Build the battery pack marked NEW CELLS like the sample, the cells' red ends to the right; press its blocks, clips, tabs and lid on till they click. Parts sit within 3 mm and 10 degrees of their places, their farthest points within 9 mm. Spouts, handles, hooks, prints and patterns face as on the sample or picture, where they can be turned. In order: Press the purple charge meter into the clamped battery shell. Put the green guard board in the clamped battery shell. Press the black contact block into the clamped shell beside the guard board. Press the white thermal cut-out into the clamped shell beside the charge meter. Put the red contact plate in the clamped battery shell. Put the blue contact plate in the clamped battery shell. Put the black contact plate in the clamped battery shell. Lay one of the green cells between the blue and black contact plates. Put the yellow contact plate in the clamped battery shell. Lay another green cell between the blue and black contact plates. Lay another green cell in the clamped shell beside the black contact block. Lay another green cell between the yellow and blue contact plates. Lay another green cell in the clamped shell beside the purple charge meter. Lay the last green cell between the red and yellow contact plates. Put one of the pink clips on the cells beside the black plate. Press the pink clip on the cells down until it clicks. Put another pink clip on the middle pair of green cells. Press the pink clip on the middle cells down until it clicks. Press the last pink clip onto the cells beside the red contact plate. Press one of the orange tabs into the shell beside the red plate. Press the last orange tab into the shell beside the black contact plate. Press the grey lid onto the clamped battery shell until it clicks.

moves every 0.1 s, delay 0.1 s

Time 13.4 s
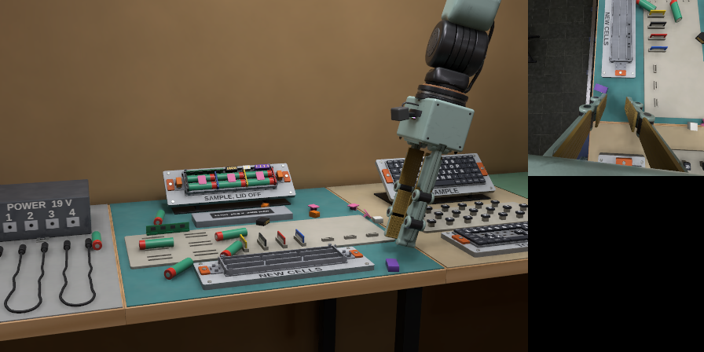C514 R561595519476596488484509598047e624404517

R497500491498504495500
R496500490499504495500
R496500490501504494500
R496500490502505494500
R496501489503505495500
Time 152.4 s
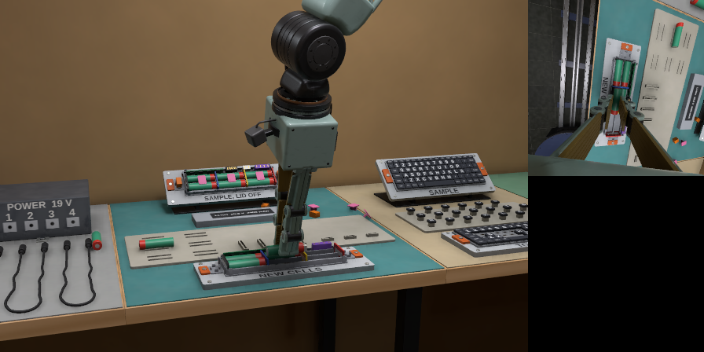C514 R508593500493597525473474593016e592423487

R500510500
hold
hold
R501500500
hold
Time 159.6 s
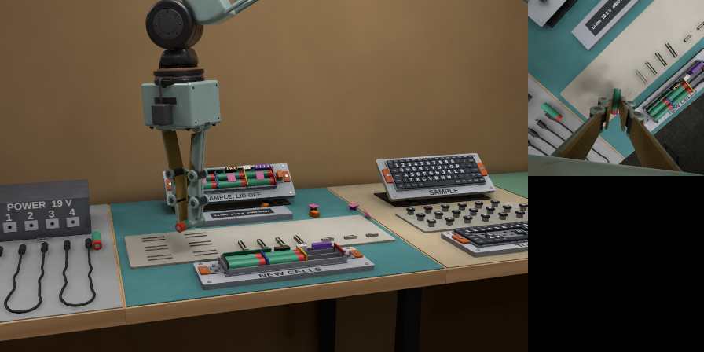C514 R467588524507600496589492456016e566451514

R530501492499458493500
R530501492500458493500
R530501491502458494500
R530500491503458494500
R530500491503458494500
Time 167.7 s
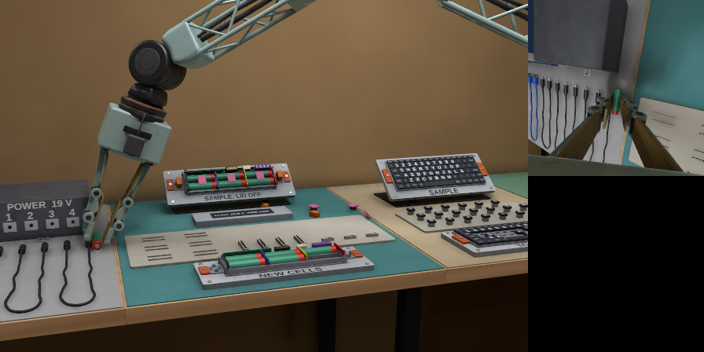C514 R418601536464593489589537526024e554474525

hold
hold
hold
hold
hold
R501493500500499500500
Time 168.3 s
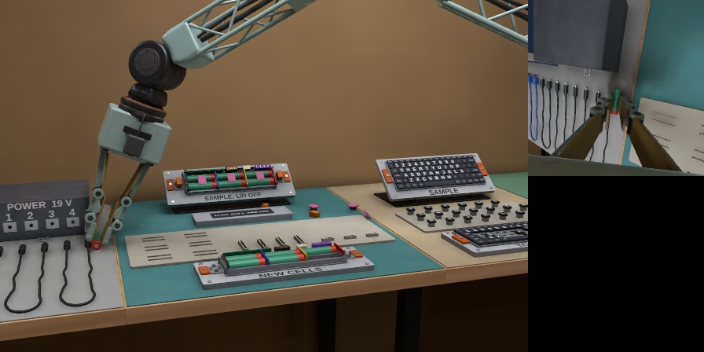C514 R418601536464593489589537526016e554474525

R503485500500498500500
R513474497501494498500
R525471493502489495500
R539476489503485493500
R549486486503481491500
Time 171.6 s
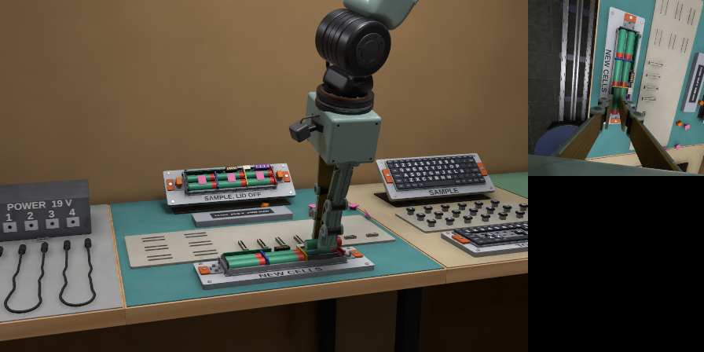C514 R525591505493597525474474593016e602415490

R500507500
R500509500
R500510500
R500509500
hold
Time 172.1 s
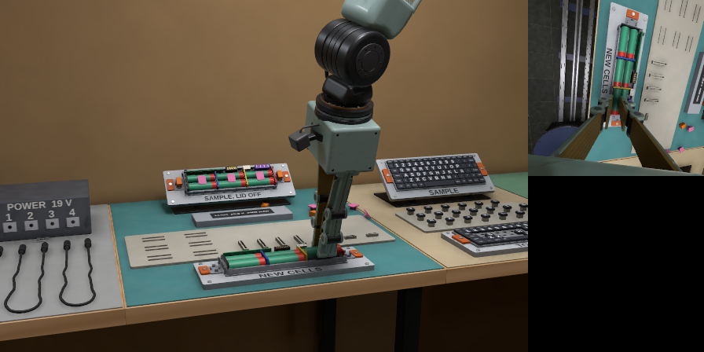C514 R525596505493597525474474593016e599418489

R501502500
hold
hold
R500500500500500500510
R500500500500500500504
hold
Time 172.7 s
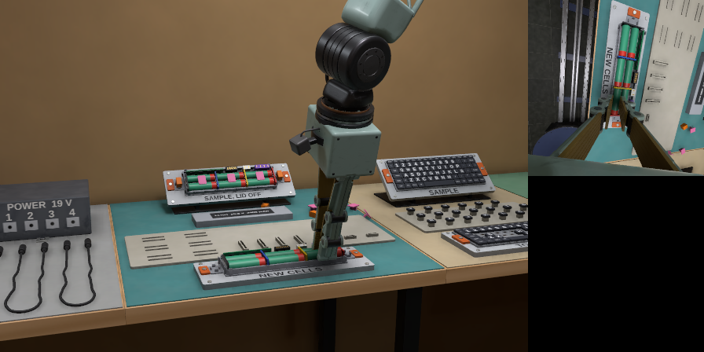C514 R525596505493597525474474593022e598418489

hold
hold
hold
R500493501
R500487504
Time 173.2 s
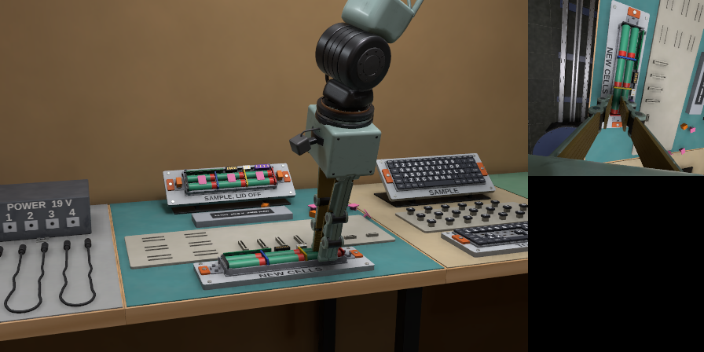C514 R525596505493597525474474593021e599417490

R500484519499505499500
R500486535497511499500
R500490549496517499500
R501494554496521500500
R500499556496523500500
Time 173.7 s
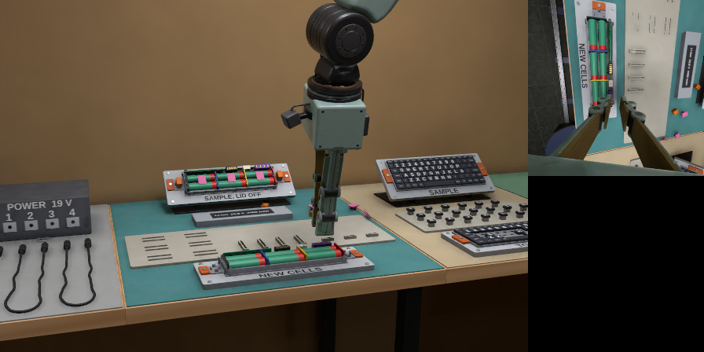C514 R525589527500598520499480598021e601416503

R501500556496525500500
R501500556496526501500
R501500556496527501500
R502500555496527502500
R501501555496527503500
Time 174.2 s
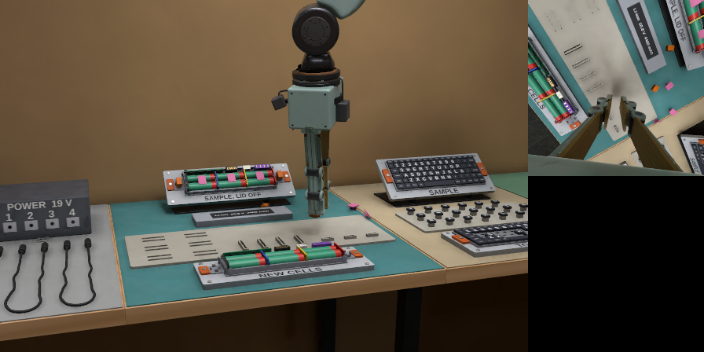C514 R525589554505599509542490590021e600420524

R502500555497526503500
R502500555498525503500
R502502555498523503500
R502503553499521504500
R502507546500516503500
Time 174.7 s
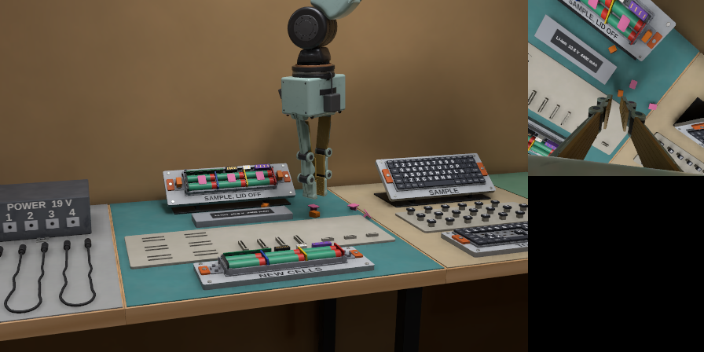C514 R526590583502600500577498563021e601424544

R502510535500511502500
R500513521501507501500
R500511509
R500506501
hold
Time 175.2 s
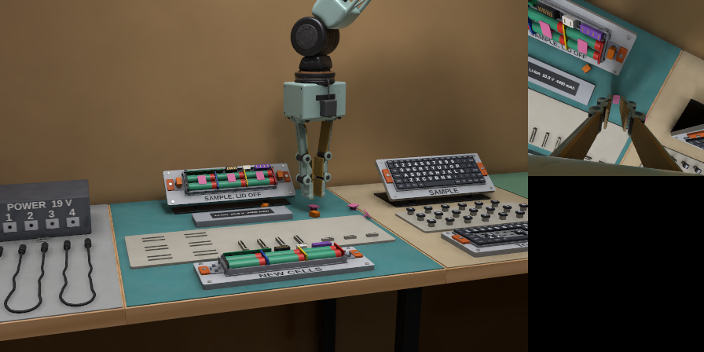C514 R526595594500600499584500554021e600429552

R500499499501500501500
R499500499
hold
hold
hold
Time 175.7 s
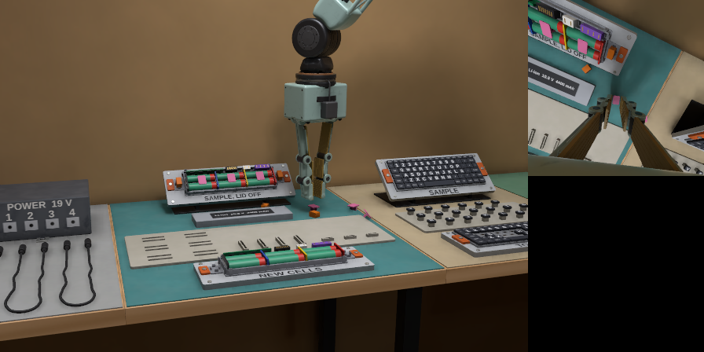C514 R526595593500600500584500554021e600428551

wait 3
R501506499500500500508
R501512499
R500514499
R500511500
R500506500
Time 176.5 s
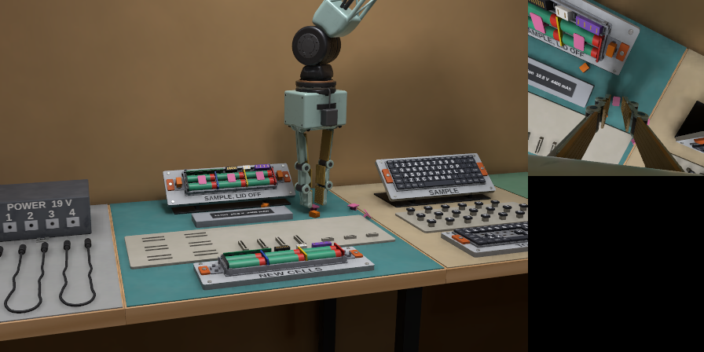C514 R526600593500600500584500554029e598430553

R500503500
hold
hold
R500500500500500500481
hold
hold
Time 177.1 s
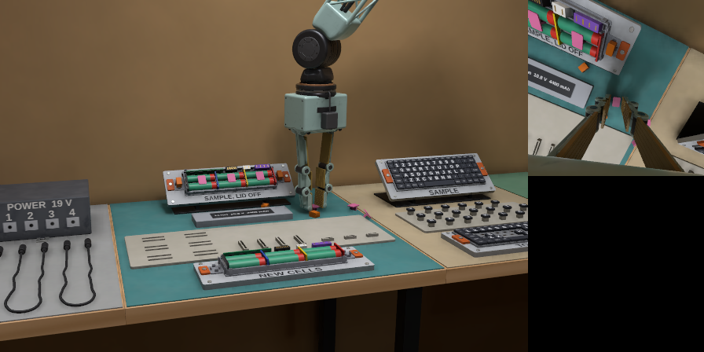C514 R526601593500600500584500554024e598431553

hold
hold
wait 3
R500494500
R499486498
R496477489500501500500
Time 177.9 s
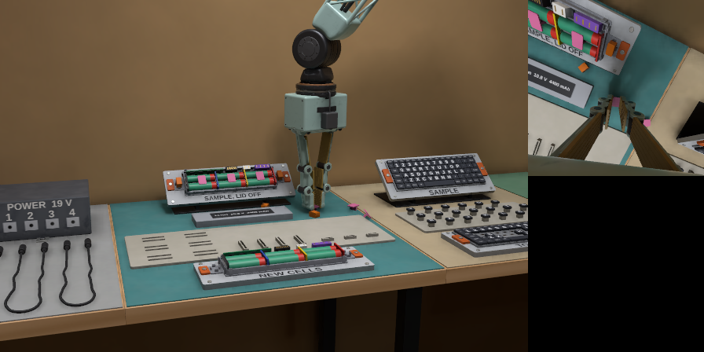C514 R526599593500600500584500554017e599429552

R491473478500502499500
R486478463500503499500
R481488453500503499500
R479496447499504500500
R478499446499505500500
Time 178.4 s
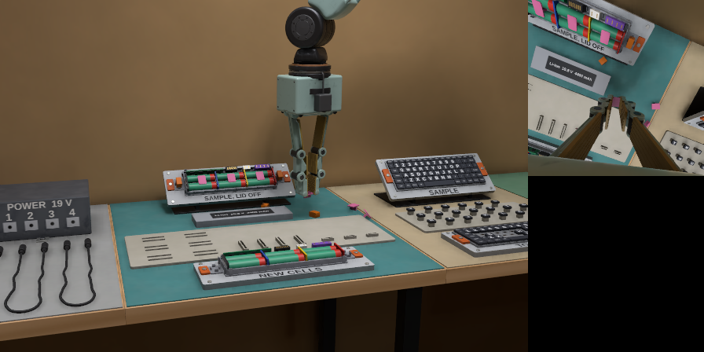C514 R520589576500600501587499550017e599424538

R478500446498505500500
R478501446498505500500
R479501447498505501500
R478500446499505501500
R478500446499506501500
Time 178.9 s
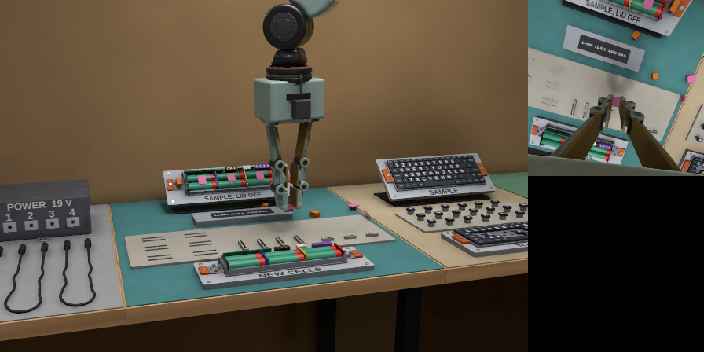C514 R508589547501600501591499541017e592425522

R478501446498506501500
R479501447498505501500
R478500447498504501500
R478500447499504501500
R480502450499504500500
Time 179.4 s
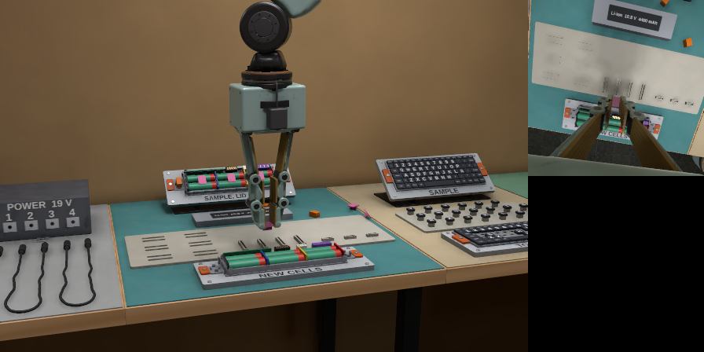C514 R497589518500600501595499532017e586429507

R483504457499503501500
R486505467498502501500
R491506479
R496508490
R499506497
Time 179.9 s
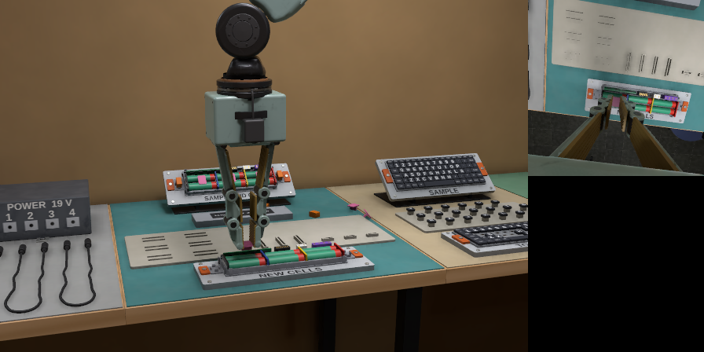C514 R490591500501600501596499528017e581433498

hold
hold
hold
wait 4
R500501500
R500503500
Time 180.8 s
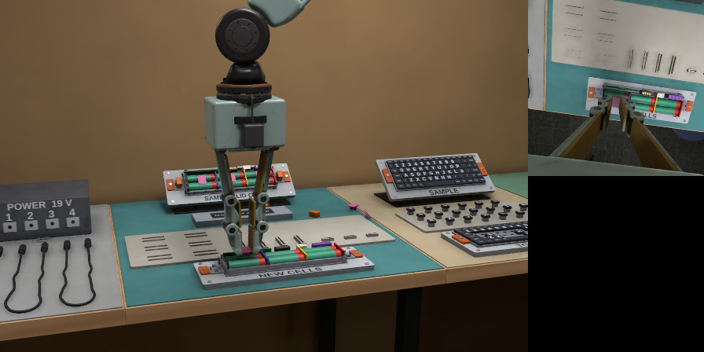C514 R490592500500600500596500528017e581433499

R500506500
R500508500
hold
R500502500
hold
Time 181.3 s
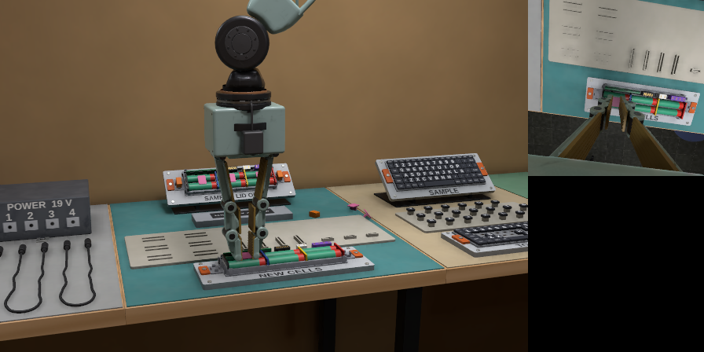C514 R490595500500600500596500528017e580434499

hold
R500500500500500500510
R500500500500500500505
hold
hold
hold
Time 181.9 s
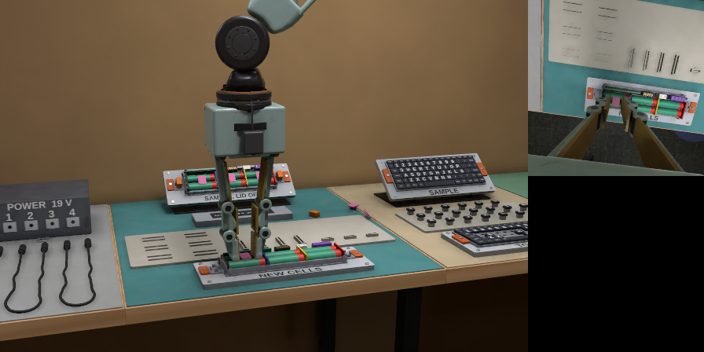C514 R490595500500600500596500528022e580434499

hold
R500499500
R500496500
R501493500
R507494502
R511498503
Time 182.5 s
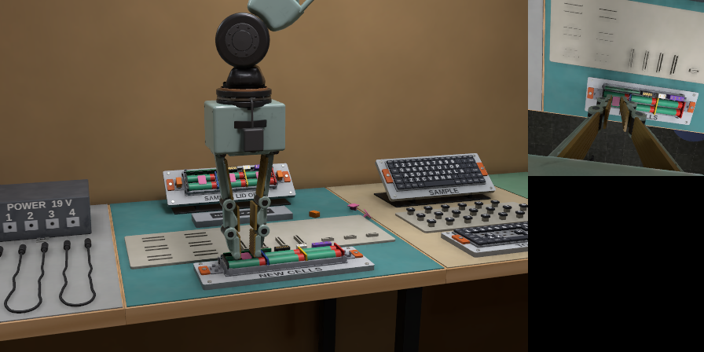C514 R490593500500600500596500528022e582432499

R509501503
R503503501
R500505500
R500506500
R500506500
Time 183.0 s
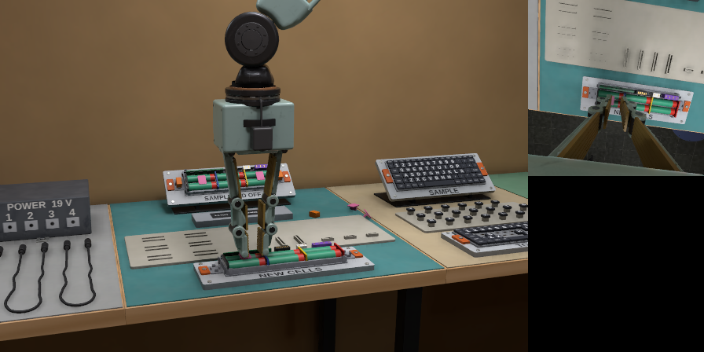C514 R493594501500600500596500528022e582432499

R500506500
R500506500
hold
R501501501
R502497501
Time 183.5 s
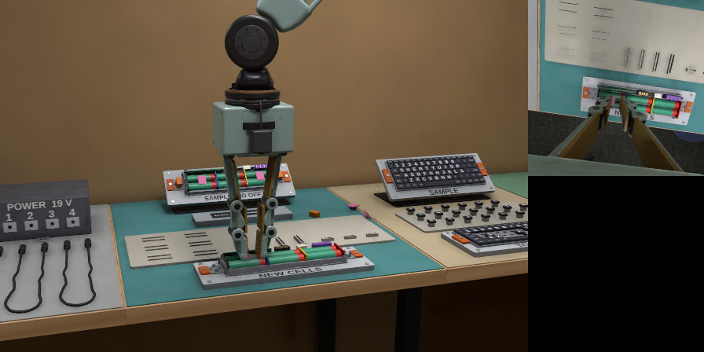C514 R493594501499600500596501528022e582432499

R501496500
hold
hold
hold
R502495503500501500507
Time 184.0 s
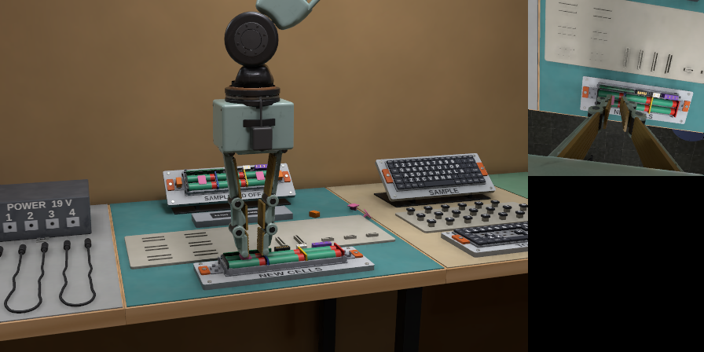C514 R493593501500600500596500528022e583431499

R505490509500502500500
R513489523500505500500
R521493536500509500500
R528496546500513500500
R531498550500515500500
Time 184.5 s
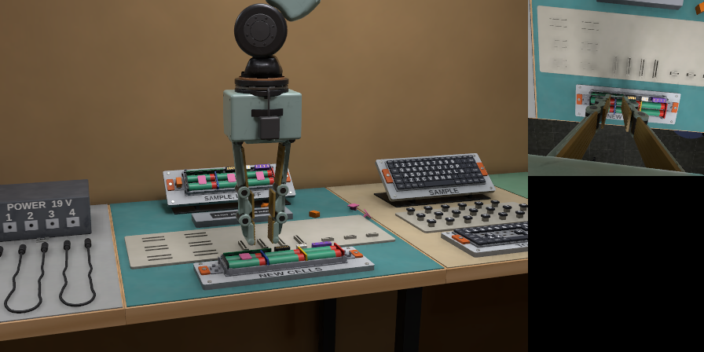C514 R500590512499600500598501518029e589426507

R531499551500517499500
R532500551501519499500
R531500551501520499500
R531499551501520498500
R530500551501520498500
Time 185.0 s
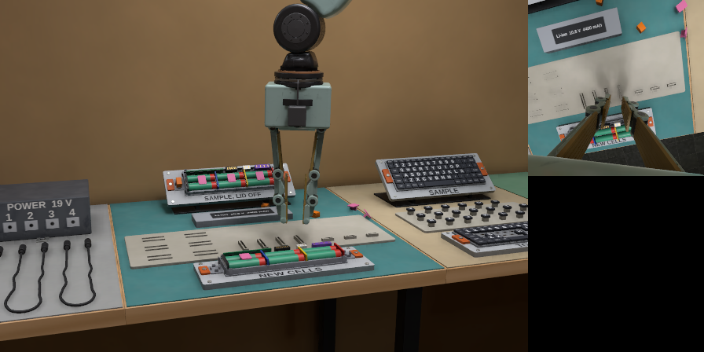C514 R516589539499600499599501485029e599420522

R531501550501521499500
R531500551502521499500
R531500551502521498500
R530500551501520498500
R531500552501519499500
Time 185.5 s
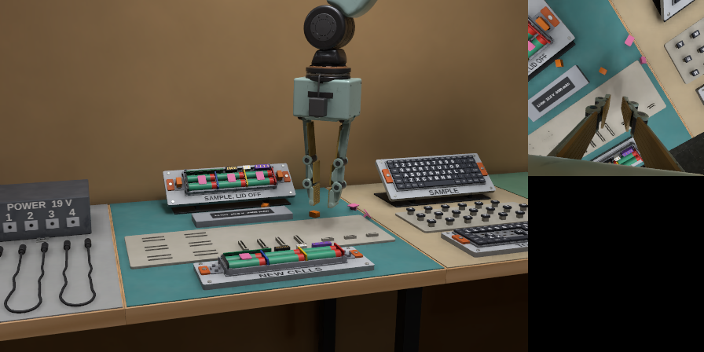C514 R532589566499600499586500449029e607418537

R532501551502517499500
R530503548502515499500
R525506543502512499500
R520510534501508499500
R512512520502505498500
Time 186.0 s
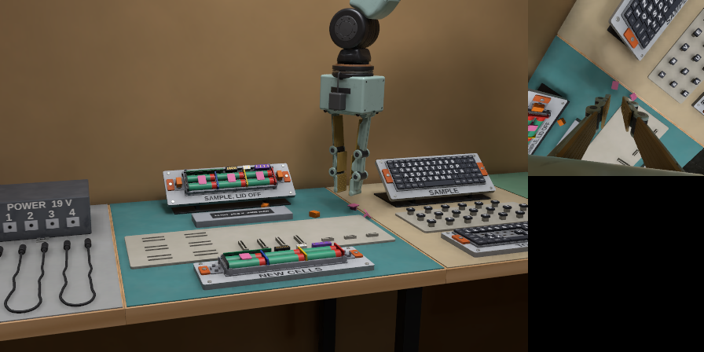C514 R547591591499600499569500428029e614418551

R505511509
R500507501502501499500
R500502501
hold
hold
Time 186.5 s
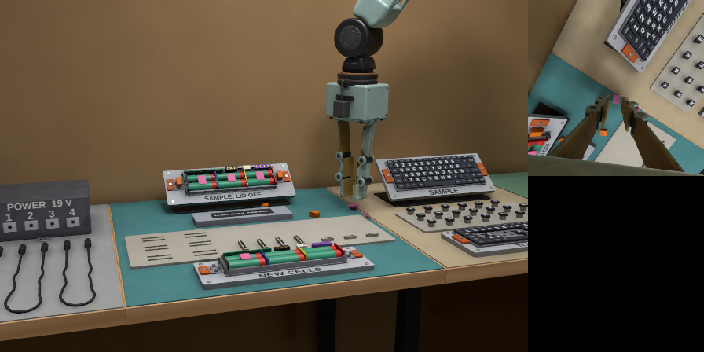C514 R550595595500600500566500425029e613420553

hold
hold
hold
R500506499
R500512498
R499515499
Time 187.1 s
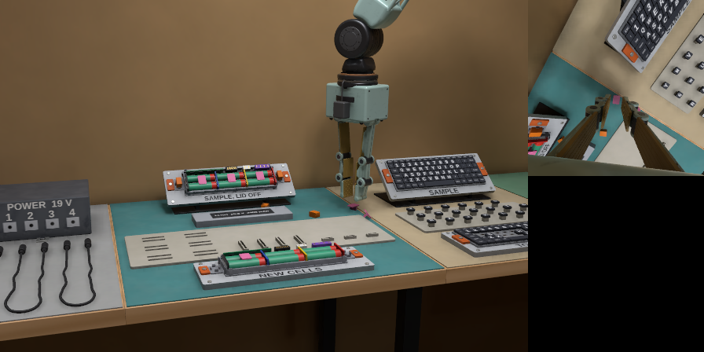C514 R550597595500600500566500425029e612421553

R500512499
R500508500
hold
hold
hold
R500500500500500500481
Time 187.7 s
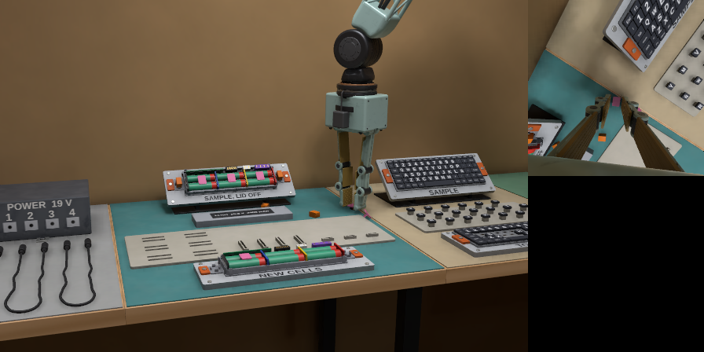C514 R550601595500600500566500425029e610423555

hold
hold
hold
hold
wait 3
R500493500
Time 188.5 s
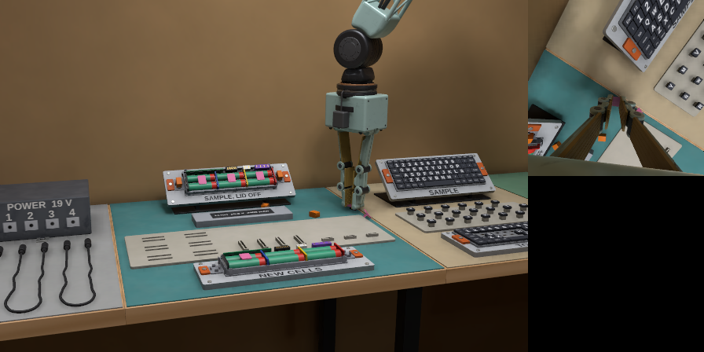C514 R550601595500600500566500425017e610423555

R499486498500499500500
R495477489500496500500
R489474477500492500500
R482478463500488499500
R477488454500485499500
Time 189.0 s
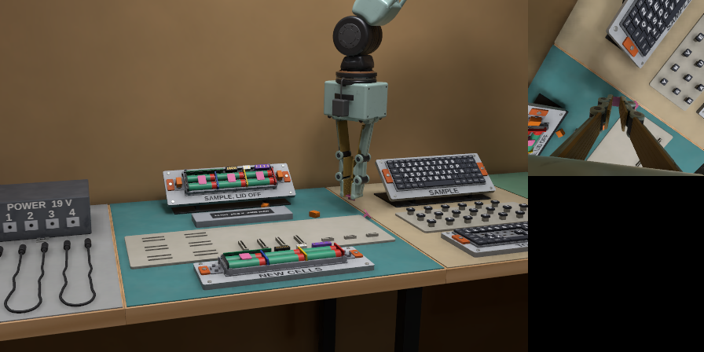C514 R547591588500600501572501431017e613417546

R474497449499483499500
R475498448498482500500
R475500448498480501500
R475500448498479501500
R474501449498479501500
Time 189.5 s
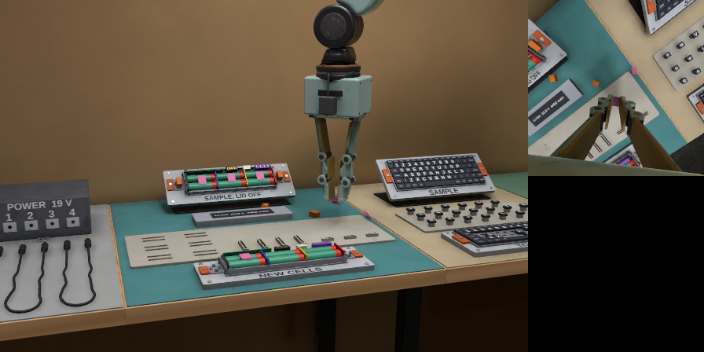C514 R534589561501600502591500458017e606416530

R474501450498479501500
R475501449498478501500
R475500448498478501500
R475500449498480501500
R474501449498481500500
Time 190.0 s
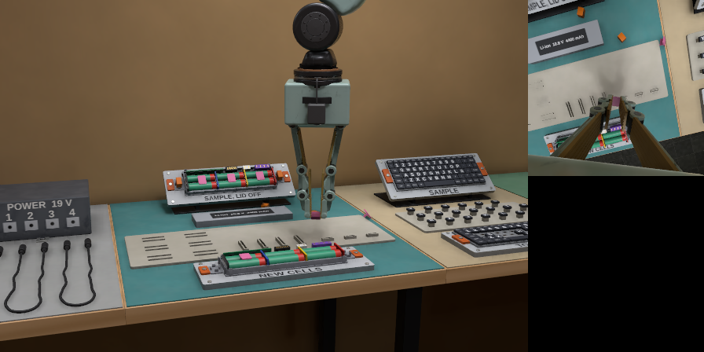C514 R521589534501600502600499497017e599419515

R475502449498482500500
R475502450498484501500
R479503457498488501500
R483506466498491501500
R489508479498495501500
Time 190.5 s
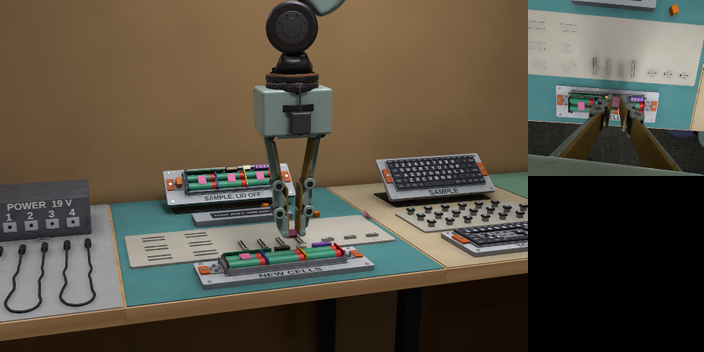C514 R509589509501600502597498525017e592423502

R495507490
R499505498
R500503500499500501500
hold
hold
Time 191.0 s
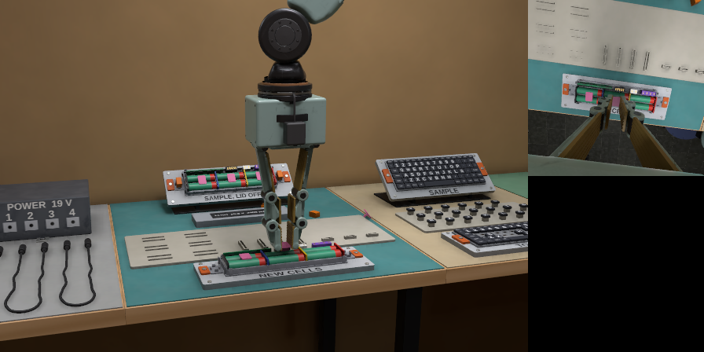C514 R507592505500600500596500528017e590424501

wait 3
R500501500
R500503499
R500506499
R500508500
R500506500
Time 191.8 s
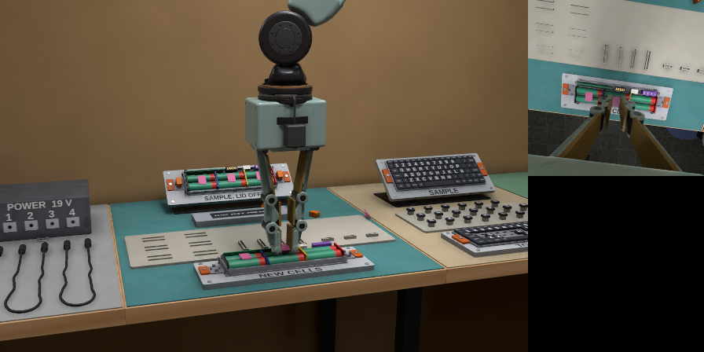C514 R507594504500600500596500528017e589425501

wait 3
R500499500500500500510
R500500500500500500505
R500500500
hold
hold
